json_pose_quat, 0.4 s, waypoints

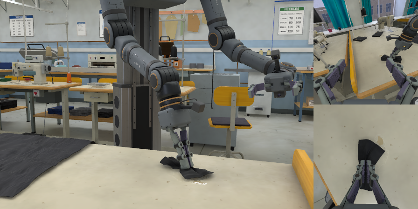R 493 -132 22, 35 10 -93, 29 -96 1, 3. L 539 120 197, 51 -84 -21, -86 -49 -13, 106. Camera 1106 -550 287, -87 47 -15, 47 88 1
{"right": {"position": [0.493, -0.132, 0.022], "rotation": [0.023, -0.972, -0.144, -0.184], "gripper": 0.003}, "left": {"position": [0.539, 0.120, 0.197], "rotation": [0.272, 0.648, -0.427, 0.569], "gripper": 0.106}}

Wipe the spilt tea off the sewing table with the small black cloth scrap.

{"right": {"position": [0.556, -0.110, 0.016], "rotation": [0.026, -0.972, -0.144, -0.182], "gripper": 0.001}, "left": {"position": [0.542, 0.121, 0.195], "rotation": [0.272, 0.649, -0.427, 0.568]}}
